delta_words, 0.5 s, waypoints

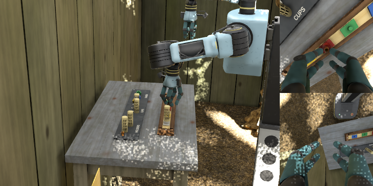R 273 433 2074, 0 100 0, -31 0 -95, 34, tips 19 -25 131, 19 25 131, -19 25 131, -19 -25 131. L 155 667 1686, -1 100 -1, 74 1 68, 15, tips 19 15 131, 19 -16 131, -19 -15 131, -19 16 131. Base. Camera 734, 0 35 94, 100 -1 0

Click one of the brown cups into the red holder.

R right 0 tipaway 0 close 1t500500500i500500500m500500500r500500500 L up 6 tipaway 0 close 1t500497500i500503500m500502500r500498500 B500500500
